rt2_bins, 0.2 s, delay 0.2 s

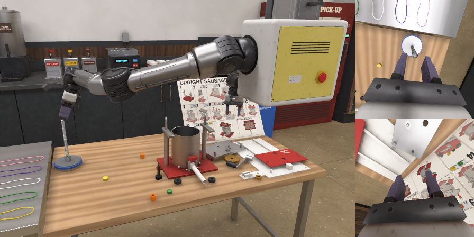R 412 -50 188, 1 0 -100, 61 79 1, 48. L 462 779 259, 2 37 -93, 100 -3 2, 36. Base. Camera -780 709 631, 89 -33 -33, -35 -94 1

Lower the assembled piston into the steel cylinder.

0 128 128 128 128 128 128 124 128 128 128 127 128 128 157 128 128 128
